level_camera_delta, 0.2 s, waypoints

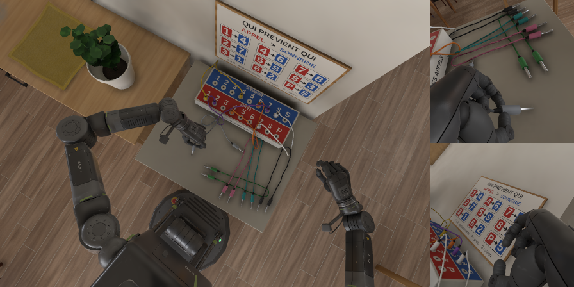R 361 853 55, -35 60 72, -27 -80 54, 10, tips 17 29 106, 18 65 108, 6 43 74, -10 41 66, -21 39 60. L -81 1003 147, -8 96 -27, -95 0 30, 2, tips 18 -34 107, 18 -56 110, 6 -46 63, -10 -43 56, -22 -41 51. Base. Camera 1050, 0 99 15, 100 0 0

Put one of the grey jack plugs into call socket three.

R500500500500500500501t500500500i499500500m500500500r500500500l499500500 L497504495497503501498t503475481i507527476r500500500l500500500 B500500500
